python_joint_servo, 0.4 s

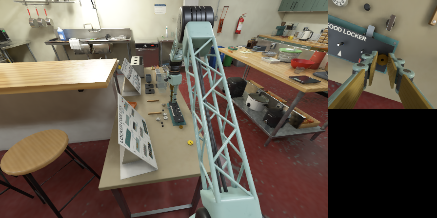R joints 26 51 75 0 54 -106, 870 -414 60, 0 1 -100, 98 -17 0, 24. Torso joints 34. Base. Head -31 36. Camera 55 165 680, 69 -41 -59, -51 -86 0
arm.servo_j([0.459, 0.886, 1.315, 0.004, 0.946, -1.857])
arm.gripper.move(0.024)
torso.move(0.034)
base.move(0.000, 0.000, 0.000)
head.move(-0.538, 0.628)

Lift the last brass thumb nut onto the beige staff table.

arm.servo_j([0.459, 0.887, 1.314, 0.000, 0.947, -2.474])
arm.gripper.move(0.000)
